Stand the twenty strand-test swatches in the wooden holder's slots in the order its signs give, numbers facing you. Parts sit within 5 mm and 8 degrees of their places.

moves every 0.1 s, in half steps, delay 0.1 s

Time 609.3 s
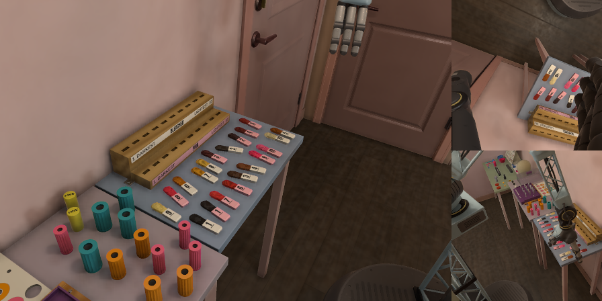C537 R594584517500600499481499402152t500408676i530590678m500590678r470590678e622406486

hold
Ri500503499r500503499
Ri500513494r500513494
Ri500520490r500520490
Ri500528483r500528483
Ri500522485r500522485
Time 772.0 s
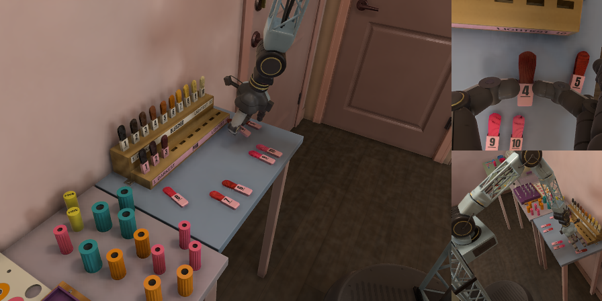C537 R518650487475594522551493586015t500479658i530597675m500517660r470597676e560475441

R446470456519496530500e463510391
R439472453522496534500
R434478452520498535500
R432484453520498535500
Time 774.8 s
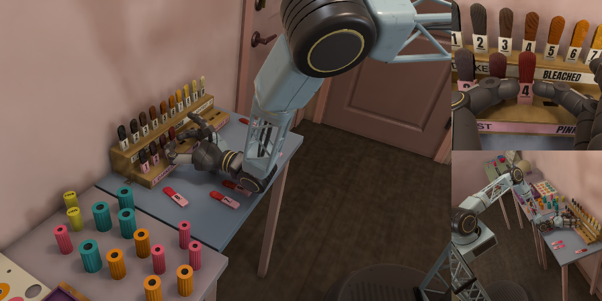C537 R471647458417506555554492584015t500479658i530594676m500517660r470597676e539535378

Re501502497
hold
hold
R500500500500500500500
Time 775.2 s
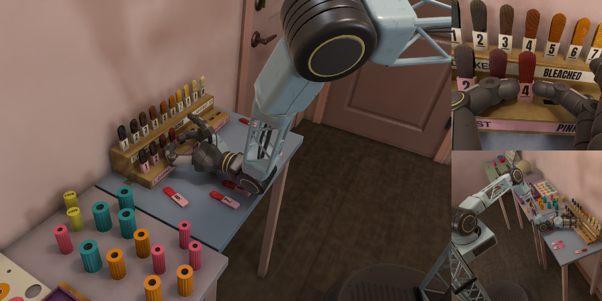C537 R471647458417506555554491584015t500479658i530594676m500517660r470597676e539535378

hold
Rt500504498m500494497
R503500501t500501499m500498499
R503500501498498501500t500499500m500501500
R503500501
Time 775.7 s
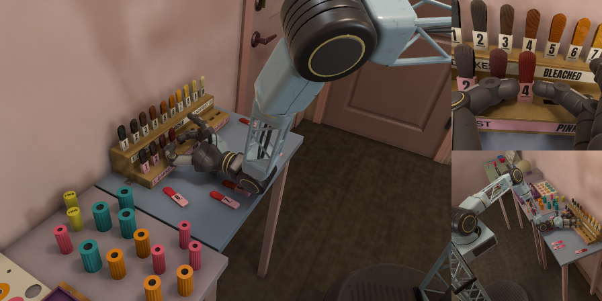C537 R471647458416506555554491584015t500479658i530594676m500517660r470597676e539535378

Rt500498500m500502500
R500502500500500500500m500502500
Rt500496500i500504498m500504500r500504498
Rt500498500r500505497
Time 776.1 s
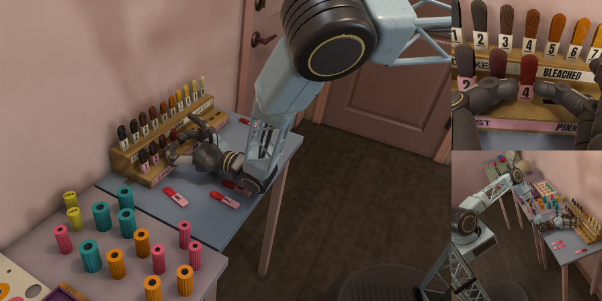C537 R471647458416506554554491584019t500477658i530594676m500519660r470597676e539535378

Rr500506497
R504500500
R508498497496500498500
R513494494492500491500
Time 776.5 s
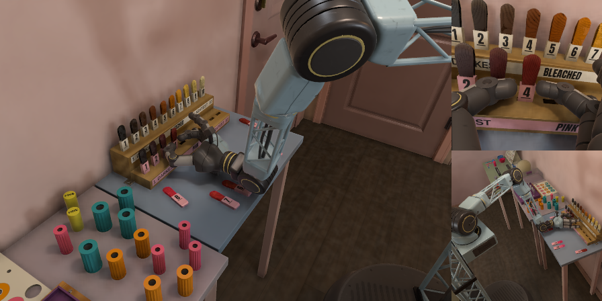C537 R472647458416507554553491584023t500475658i530598674m500522660r470602673e539534378

R518490495488500484500
R527486502481502479500i500507497r500505497
R537484509477502472500i500516491r500513492
R548484519475502469500i500516491r500514490e509396532
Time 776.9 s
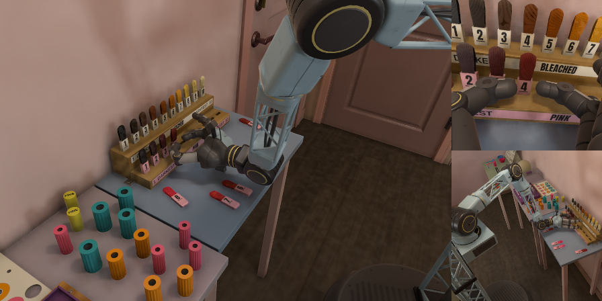C537 R476645457418523553553493585023t500475658i530602672m500522660r470605672e539518380

R558488531475502469500i500514491r500511492e512398545
R564490544477502467500i500511492r500505496e514402567
R568494554476502466500i500509493e519406581
R571498559474502467500i500507495r500505496
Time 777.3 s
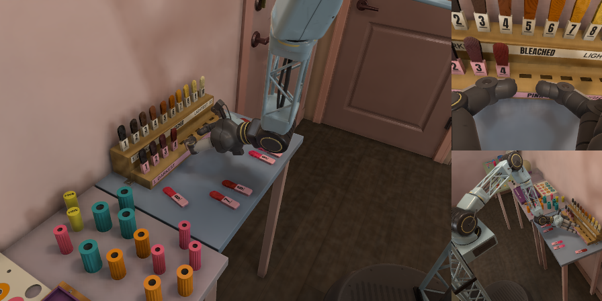C537 R489644464427550548553496585023t500475658i530619661m500522660r470617664e542498392

R572500561474502467500r500505496
R570502564476504466500r500505496
R567506564476504466500r500505496
R559510559478502469500i500502498e538448604
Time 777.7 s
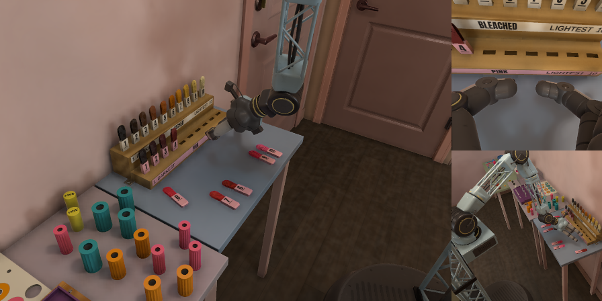C537 R504645477443573538555499584023t500475658i530623659m500522660r470622660e549483415

R552510559479502471500e539462598
R545510552480504472500r500502498
R539510549484504475500
R535510547486502478500
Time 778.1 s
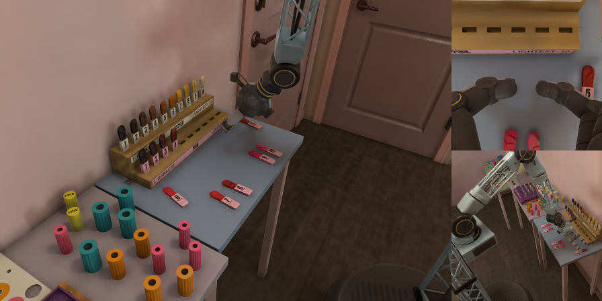C537 R516647487460587528557500582023t500475658i530623659m500522660r470623659e557476435

R531512544484502479500
R529510545484502479500
R528510547487502480500i500503497
R525510543487502480500
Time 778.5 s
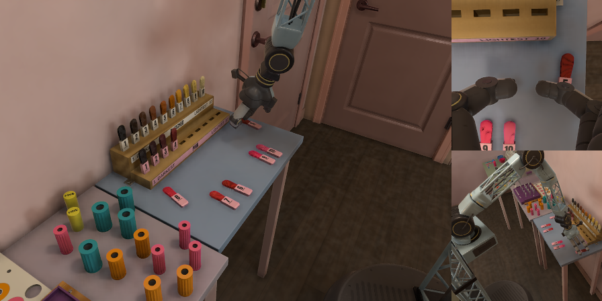C537 R523650497474595519558499581023t500475658i530623659m500522660r470623659e569475458

R524512541485504476500
R525512546481504474500e561534599
R520514542480504472500e547544581
R512512530480504472500
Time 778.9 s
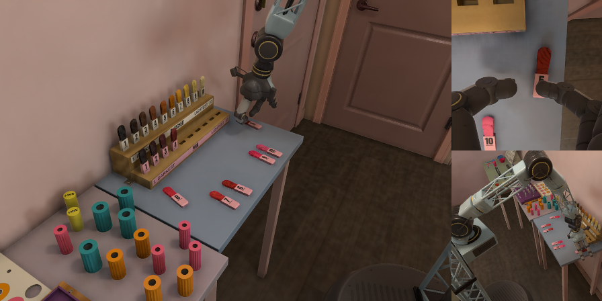C537 R528653506492599509560498580023t500475658i530622659m500522660r470623659e581481477

R507508519485504476500
R505504511489502483500
hold
R502502499498500497500
